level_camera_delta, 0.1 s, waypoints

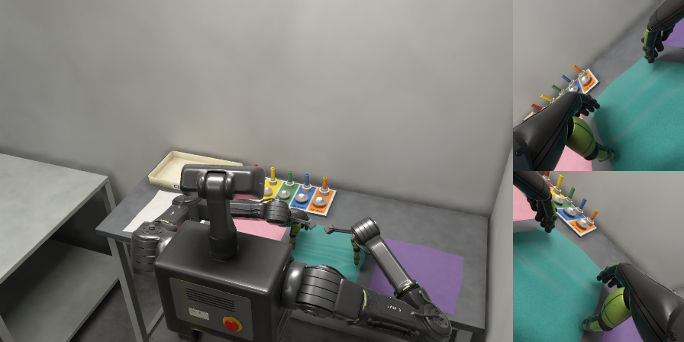R 269 1131 1169, 2 100 9, 21 -9 97, 80, tips 15 -1 125, 21 93 126, 4 96 125, -13 93 122, -28 94 108. L 88 1130 1238, 5 100 7, -48 9 -88, 80, tips 15 0 125, 21 -95 125, 4 -96 125, -13 -94 122, -28 -94 107. Base. Camera 1172, -3 57 82, 100 5 0

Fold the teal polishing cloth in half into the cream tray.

R500496501500500500503t500499500i499503499m500500500r500504499l501503498 L500496500501500499503t500503499i500499500m500500500r500497499l500497499 B500500500
